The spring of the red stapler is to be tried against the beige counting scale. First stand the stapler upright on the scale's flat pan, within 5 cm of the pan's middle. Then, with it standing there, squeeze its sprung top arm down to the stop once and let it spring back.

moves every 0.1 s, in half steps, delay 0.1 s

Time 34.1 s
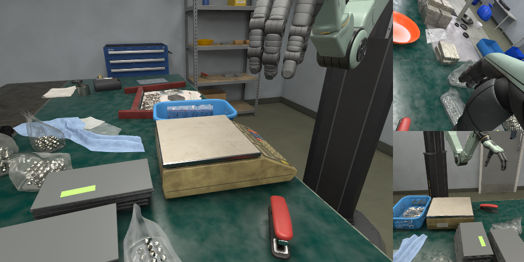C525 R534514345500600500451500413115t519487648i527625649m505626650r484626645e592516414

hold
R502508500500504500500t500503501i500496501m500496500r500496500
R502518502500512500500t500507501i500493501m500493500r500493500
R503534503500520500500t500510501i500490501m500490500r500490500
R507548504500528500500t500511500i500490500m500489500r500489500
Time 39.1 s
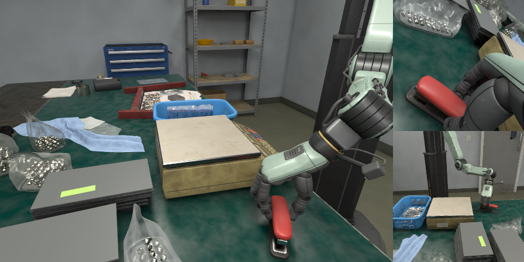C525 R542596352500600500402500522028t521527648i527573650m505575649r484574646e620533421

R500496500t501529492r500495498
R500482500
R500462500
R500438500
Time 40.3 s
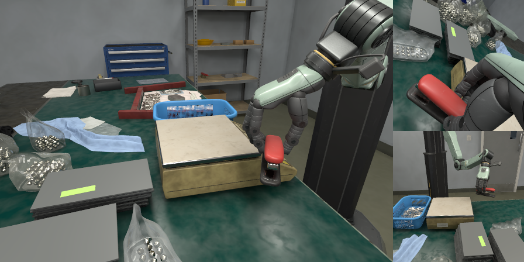C525 R533557365500600500402500522028t521527649i526573650m505574649r484573645e615532423

R445488584
R445496586
R445500586t498529492
R445502586
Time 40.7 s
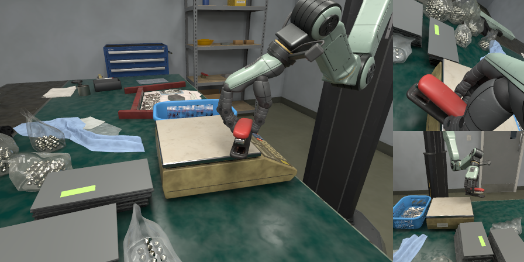C525 R521555384500600500402500522028t521527649i526573650m505574649r484573645e612534431

R445502586
R445504586
R445506584
R448508581
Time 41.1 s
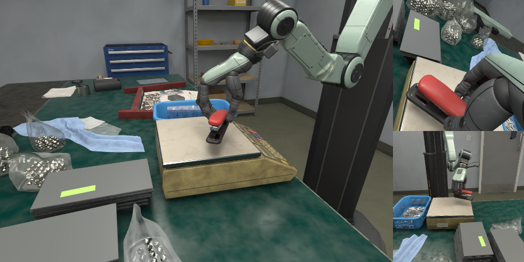C525 R507557406500600500402500522028t520527649i526573650m505574649r484573645e608534438

R454510574
R463510558
R476510538
R488506518t498530492i500484495m501492498
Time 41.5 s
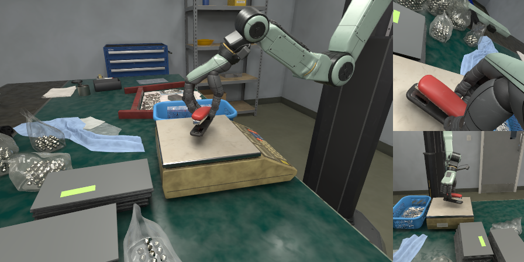C525 R500559416500600500402500522028t520527649i526573650m505574649r484573645e605534443

hold
hold
hold
hold
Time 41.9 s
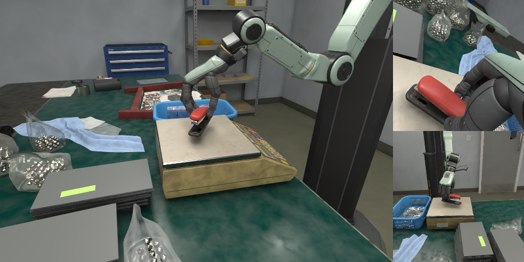C525 R499560417500600500402500522028t519527649i527573650m505575650r484574645e605534443

hold
R502508500
R502518500
R500520500
R500516500
